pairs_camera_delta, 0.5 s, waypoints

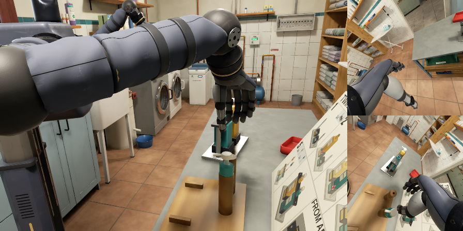R 122 13 562, 5 94 32, 49 -31 82, 48, tips 15 15 124, 21 79 125, 4 78 125, -13 78 122, -28 80 109. L -97 -340 1249, 5 94 32, -98 11 -18, 96, tips 15 12 123, 21 -106 124, 4 -106 125, -13 -107 122, -28 -104 102. Base. Camera 425, -5 -94 -32

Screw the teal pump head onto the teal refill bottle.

R: position x=-8 y=+47 z=-23 rotation rx=+0.0 ry=-1.1 rz=-0.4 thumb thumb_x=+0 thumb_y=+0 thumb_z=+0 index index_x=+1 index_y=+0 index_z=+0 middle middle_x=+0 middle_y=+0 middle_z=+0 ring ring_x=+0 ring_y=+0 ring_z=+0 little little_x=+0 little_y=-1 little_z=+0 | L: position x=+0 y=+0 z=+0 | base forward=+0 left=+0 turn_left=+0.0
